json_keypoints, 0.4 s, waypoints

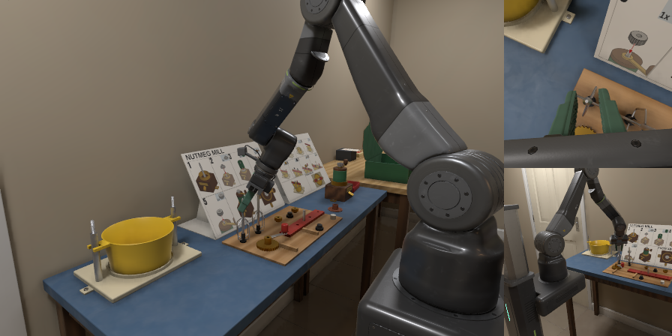R 596 -101 124, 43 25 -87, 51 -86 0, 24. Base. Camera 33 582 434, 60 -77 -21, -79 -61 0
{"arm": {"points": [544.1, -131.5, 228.3, 584.7, -82.1, 124.4, 607.0, -120.2, 124.4]}, "base": [0.0, 0.0, 0.000]}

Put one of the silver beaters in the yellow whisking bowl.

{"arm": {"points": [544.0, -131.0, 236.4, 590.8, -92.0, 132.5, 601.0, -109.5, 132.5]}}
